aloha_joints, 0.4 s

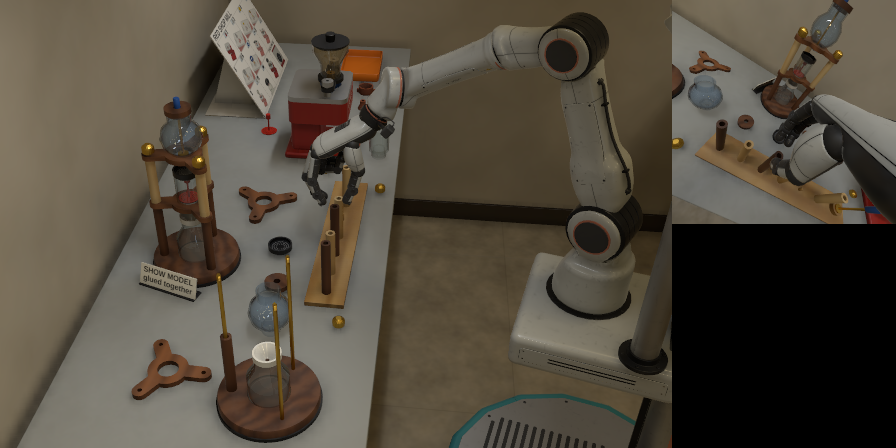R joints 16 14 109 34 40 -71, 644 -53 187, -3 12 -99, 97 25 0, 34, tips 22 39 176, 34 94 178, 9 94 178, -14 57 94, -31 56 84. Torso joints 471. Base. Camera 75 1395 1244, 29 -75 -59, -93 -36 -1
[0.286, 0.240, 1.909, 0.585, 0.700, -1.238, 0.25, 0.022, 0.039, 0.176, 0.034, 0.094, 0.178, 0.009, 0.094, 0.178, -0.014, 0.057, 0.094, -0.031, 0.056, 0.084, 0.471, 0.000, 0.000, 0.000]

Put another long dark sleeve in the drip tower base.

[0.295, 0.246, 1.915, 0.589, 0.678, -1.250, 0.24, 0.022, 0.039, 0.176, 0.034, 0.094, 0.178, 0.009, 0.094, 0.178, -0.014, 0.057, 0.094, -0.030, 0.056, 0.084, 0.471, 0.000, 0.000, 0.000]
